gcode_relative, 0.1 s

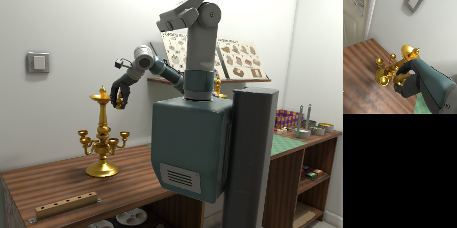R 488 -221 328, 1 2 -100, 99 -16 1, 22, tips 16 30 124, 24 67 125, 6 67 125, -10 42 56, -22 42 51. Base. Camera -235 632 534, 48 -85 -21, -86 -50 5

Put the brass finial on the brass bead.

G91 G1 X11.9 Y-13.2 Z16.3 A0.1 B0.1 C1.1 S7.2
